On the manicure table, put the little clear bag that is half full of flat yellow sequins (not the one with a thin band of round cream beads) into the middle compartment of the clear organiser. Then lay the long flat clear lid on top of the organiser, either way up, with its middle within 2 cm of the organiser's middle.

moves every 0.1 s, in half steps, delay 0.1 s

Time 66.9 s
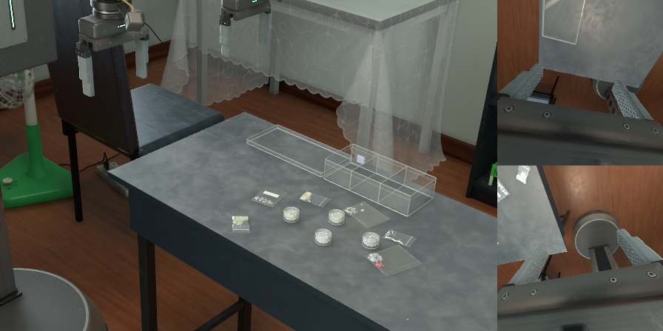C530 R444640566500600500432500427110e383547548 L503656657500600500432500427110e476569709

hold
R500502500 L500502500
R500510500e500510500 L500510500e500510500
R500522500e500522500 L500522500e500522500
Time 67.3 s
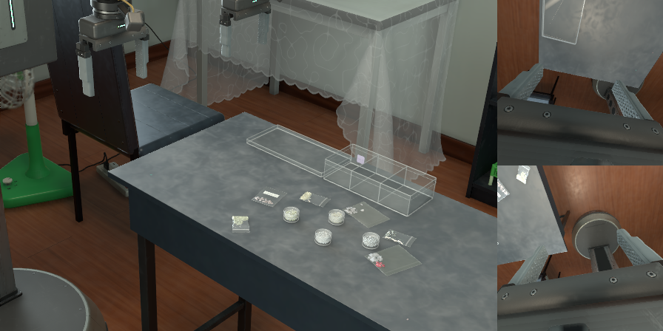C530 R444641566500600500432500427110e383548548 L503656657500600500432500427110e476570709

R498534500e498534500 L498534500e498536500
R500542498e500542500 L500542500e500542500
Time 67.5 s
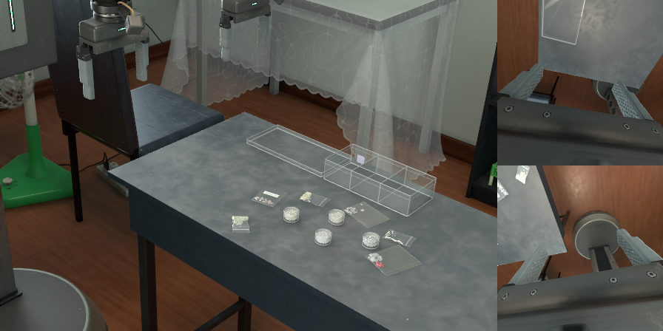C530 R444643566500600500432500427110e383549548 L503658657500600500432500427110e476571709

R500552498e502548498 L500552500e502548500
R500554500e504550497 L500554500e504550499
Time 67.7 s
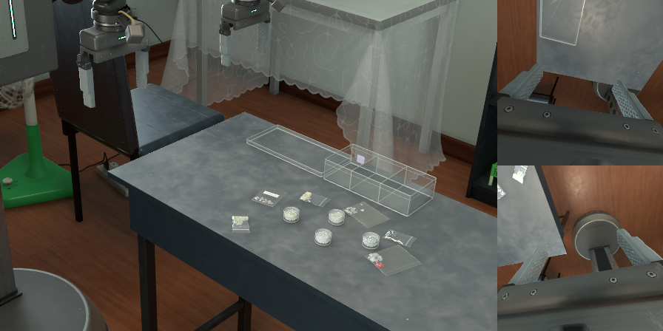C530 R444647566500600500432500427110e383554548 L503662657500600500432500427110e476575709

R498552500e504548497 L500550498e502548500
R500546500e500544500 L500544498e500544500
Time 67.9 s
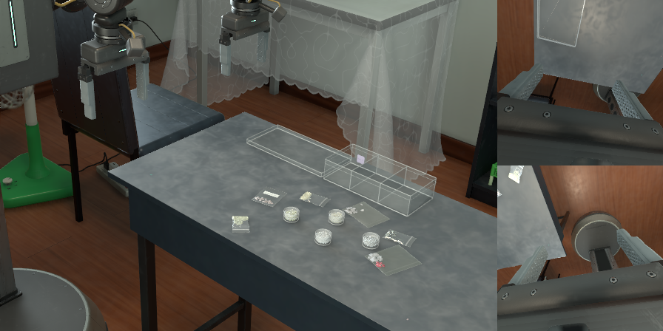C530 R444653566500600500432500427110e384559548 L503668657500600500432500427110e476581709

R500544500e500544500 L498544500e500544500
R500538500e498542500 L498540500e498542500
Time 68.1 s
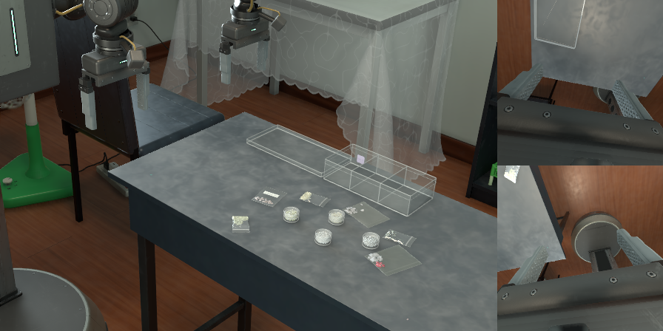C530 R444659566500600500432500427110e384566548 L503674657500600500432500427110e476588709

R500540500e498542500 L500542500e500544500
R500544498e500544500 L500544500e500544500
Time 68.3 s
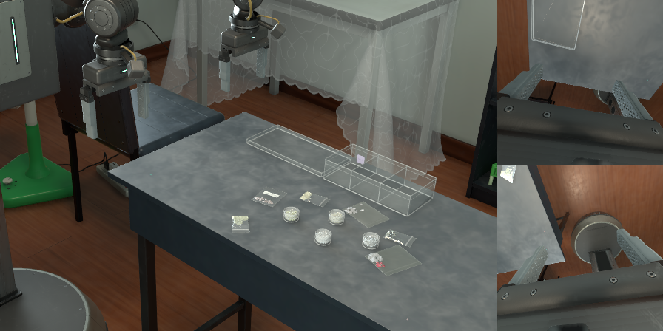C530 R444663566500600500432500427110e384570548 L503678657500600500432500427110e476592709

R498544498e500544500 L500542500e500544500
R498544500e500544500 L500542500e500544500
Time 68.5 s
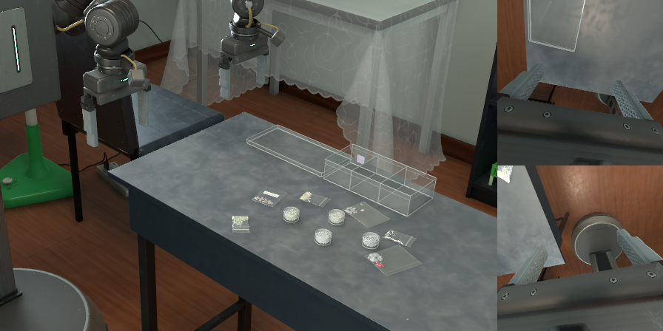C530 R444667566500600500432500427110e384573548 L503682657500600500432500427110e476594709

R500542500e500544500 L500542498e500544500
R500544500e500544500 L500544500e500544500
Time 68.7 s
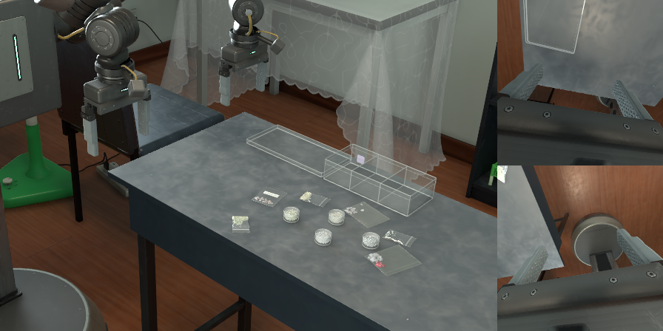C530 R444671566500600500432500427110e384577547 L503686657500600500432500427110e476599709

R500542500e500544500 L500542500e500544500
R500542500e498542500 L500540500e498542500
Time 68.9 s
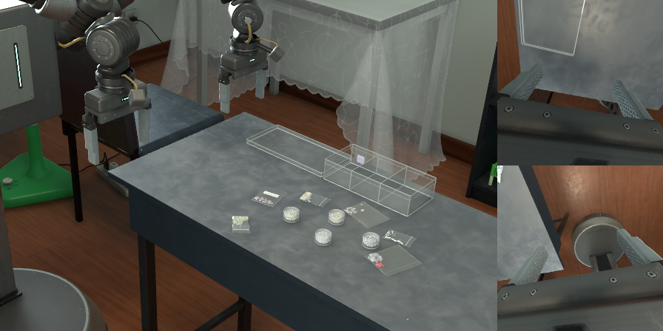C530 R444677566500600500432500427110e384584547 L503692657500600500432500427110e476606709

R500544500e500544500 L498544500e500544500
R498544500e500544500 L498544500e500544500
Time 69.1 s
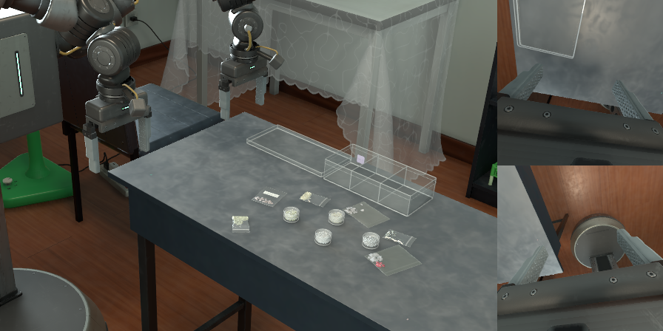C530 R444681566500600500432500427110e384588548 L503696657500600500432500427110e476610709

R500544500e500544500 L500544500e500544500
R500542500e498542500 L500542500e500542500
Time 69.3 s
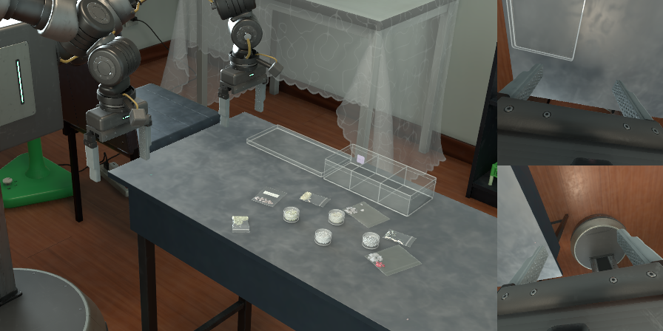C530 R444685566500600500432500427110e384591547 L503700657500600500432500427110e476613709

R500536500e496540501 L500536500e498540500
R498526498e494534503 L500526498e496534501
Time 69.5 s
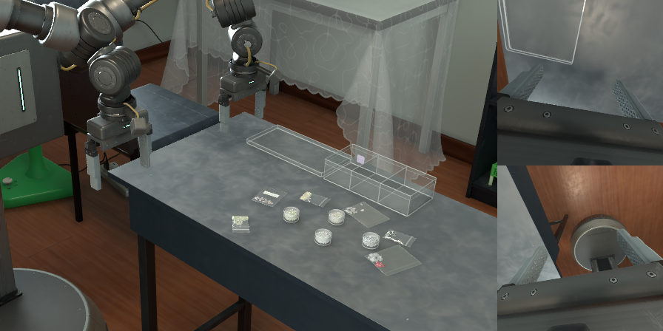C530 R444690566500600500432500427110e384597548 L503705657500600500432500427110e476619709

R500514498e496520501 L500514498e498520500
hold
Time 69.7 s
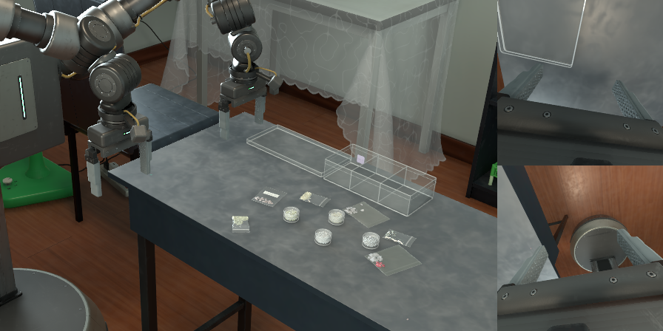C530 R444693566500600500432500427110e383600548 L503708657500600500432500427110e476622709

hold
hold
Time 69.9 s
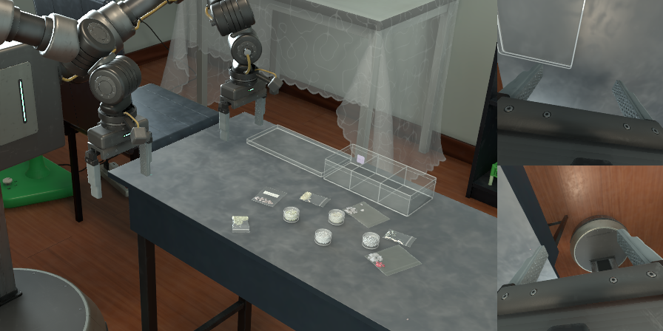C530 R444693566500600500432500427110e383600548 L503708657500600500432500427110e476621709

hold
hold
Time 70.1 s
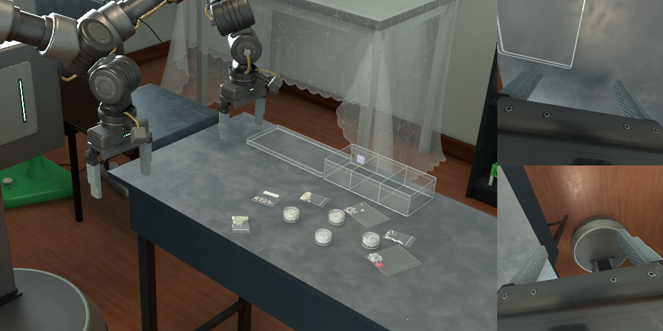C530 R444693566500600500432500427110e383600548 L503708657500600500432500427110e476621709

L498488490e496482489
L499478474498504500500e494470477
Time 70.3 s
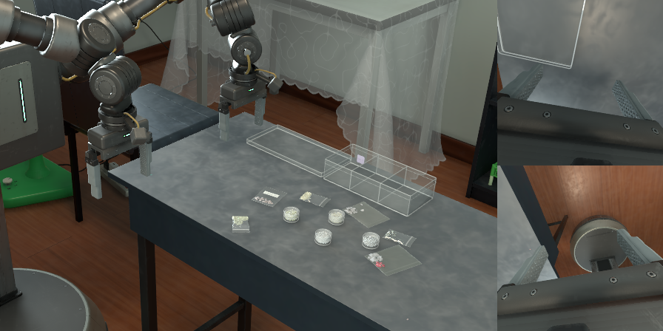C530 R444693566500600500432500427110e383600548 L503707656500600500432500427110e475620708

L501472447496510499500
L498478423492518499500
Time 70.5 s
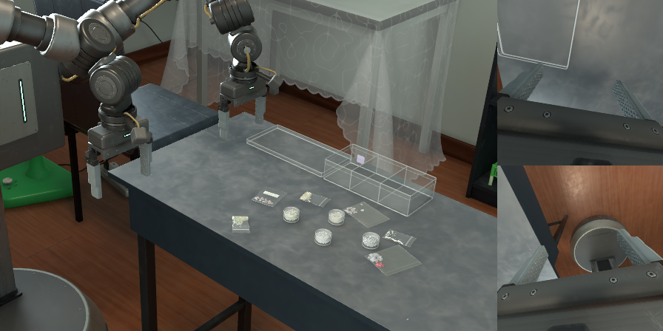C530 R444693566500600500432500427110e383600548 L503705652500600499430499429110e475617705

R500500500 L499484403489524498500
L499488392487528498460
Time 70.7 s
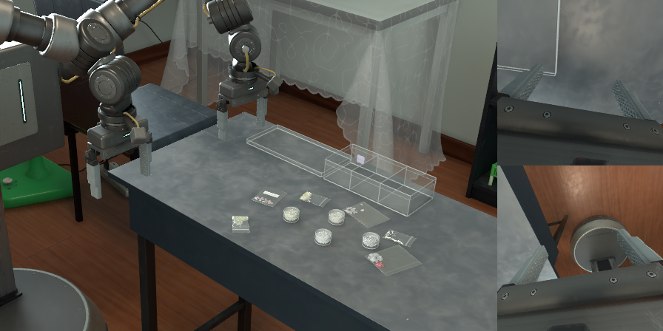C530 R444693566500600500432500427110e383600548 L503703645500600496426498433110e476615702

L500492386485532497460
L499494384485532497460
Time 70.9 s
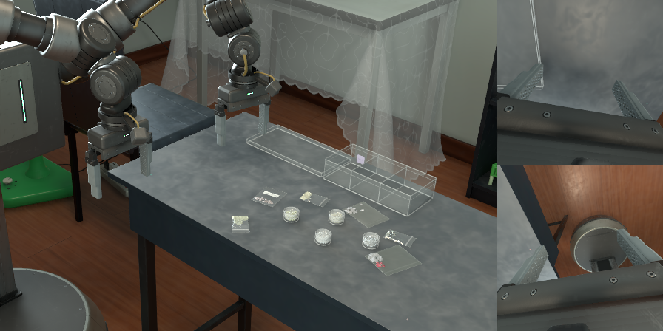C530 R444693566500600500432500427110e383600548 L503702631500600491418495444097e478612691

L500496386485532495460
L500498386485532495500
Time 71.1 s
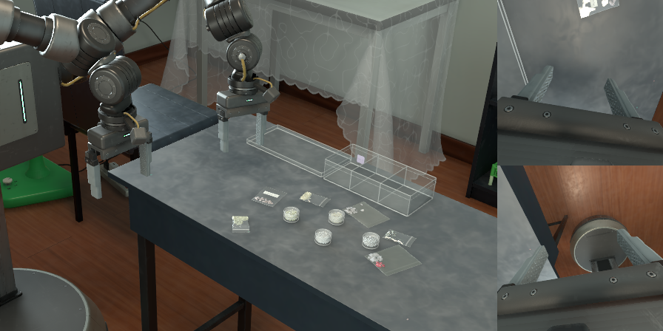C530 R444693566500600500432500427110e383600548 L503701619501599486412494454068e480611684

L500498386485532495500
L500498386484532493500
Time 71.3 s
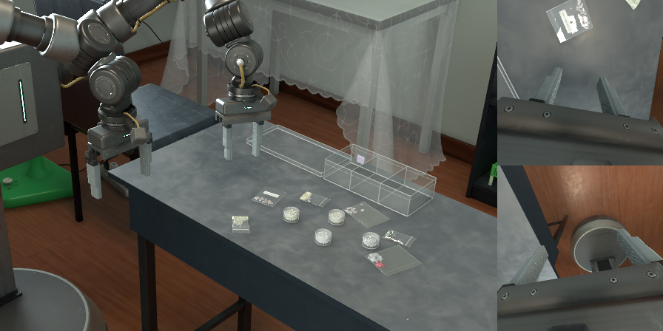C530 R444693566500600500432500427110e383600548 L503701607500598481407494464057e482611676

L500498386484530491500e519516436
L500500386484530491500e523526437
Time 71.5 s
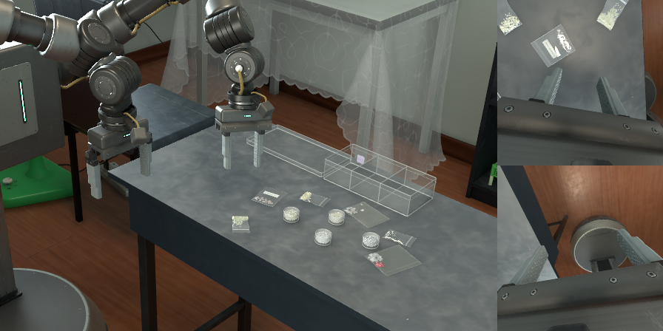C530 R444693566500600500432500427110e383600548 L503701596501597476403495475057e483611669

L500508390484530491500
L501514394486528490500
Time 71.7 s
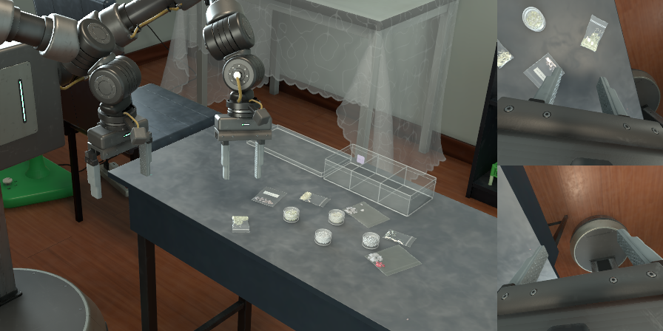C530 R444693566500600500432500427110e383600548 L503701587501596473402496483057e484613666

L502520408488520492500
L501524427493512495500e510528445
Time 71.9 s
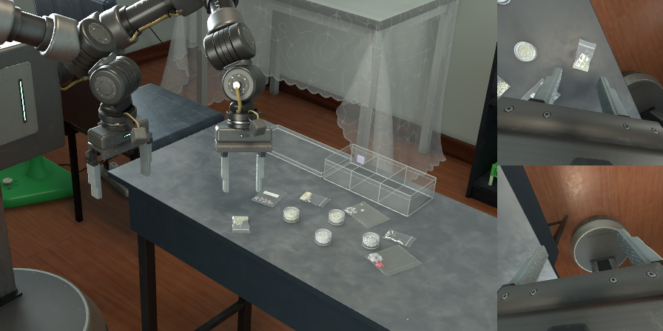C530 R444693566500600500432500427110e383600548 L503704574501595468400499494057e486616655

L502530455495506497500e514534465
L502530477e513530481
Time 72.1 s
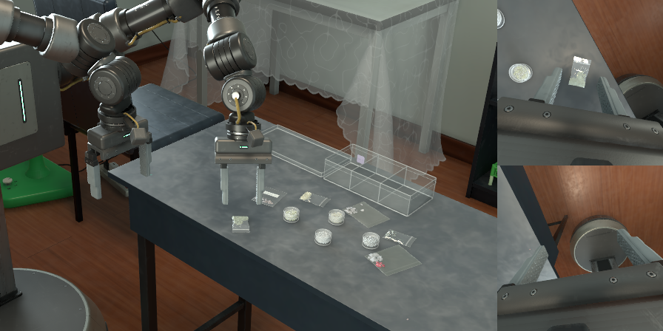C530 R444693566500600500432500427110e383600548 L504707569501594466400500496057e487619650

L501518492e509518492
hold
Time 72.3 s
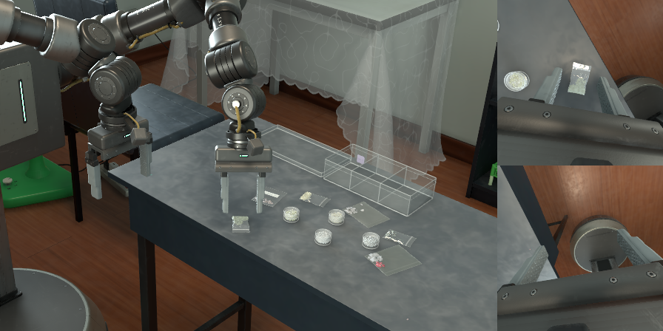C530 R444693566500600500432500427110e383600548 L504709568501594466400500496057e488620650

hold
hold
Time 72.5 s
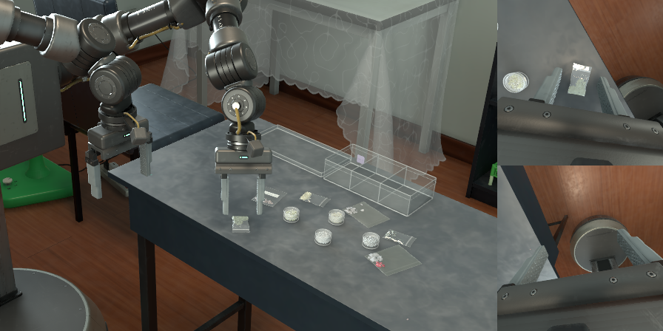C530 R444693566500600500432500427110e383600548 L504709568502594466400500496057e488621650

L500500500
L498506500
L496518503500502502500
